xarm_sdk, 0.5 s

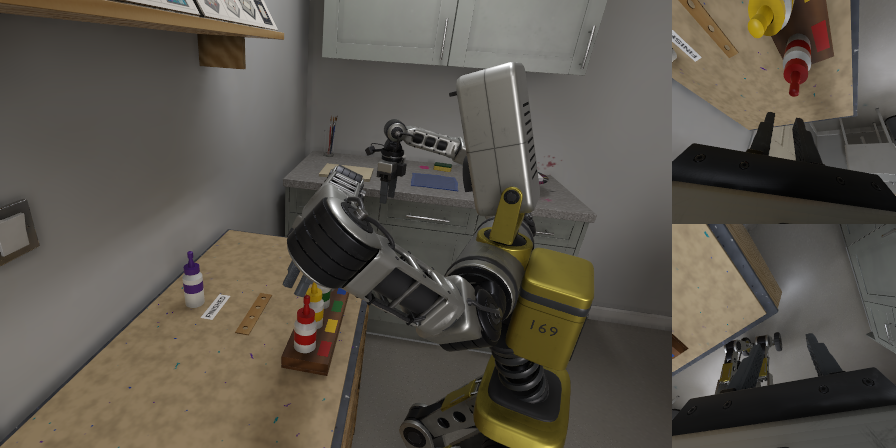R 432 -329 1067, 0 0 -100, 5 -100 0, 60. L 348 270 1076, 15 49 -86, -96 29 0, 27. Base. Camera -21 774 1481, 46 -79 -40, -85 -52 6
right.set_servo_cartesian([431.6, -329.5, 1067.3, -179.8, 0.2, 3.1])
right.set_gripper_position(463)
left.set_servo_cartesian([347.9, 270.1, 1076.1, -179.7, 30.7, -106.7])
left.set_gripper_position(206)
base.move(0.0, 0.0, 0.0)

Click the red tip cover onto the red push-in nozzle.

right.set_servo_cartesian([431.7, -329.3, 1067.3, -179.8, 0.2, 3.1])
left.set_servo_cartesian([395.7, 371.6, 1072.5, -180.0, 11.9, -106.6])
left.set_gripper_position(461)
